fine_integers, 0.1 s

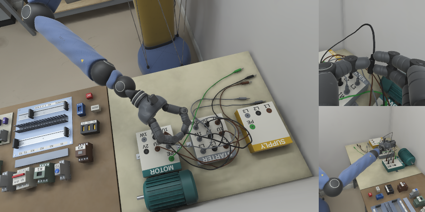R 1063 -216 238, 84 53 -16, 54 -83 10, 5, tips 0 -15 159, 15 12 160, -15 13 161. Camera 1202 -289 846, -40 4 -92, 31 95 -9
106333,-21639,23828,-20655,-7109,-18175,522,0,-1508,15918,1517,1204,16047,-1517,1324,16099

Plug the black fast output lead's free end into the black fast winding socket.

105387,-27912,23269,-19792,-6276,-18852,0,0,-1059,15670,1517,832,15837,-1517,867,15867
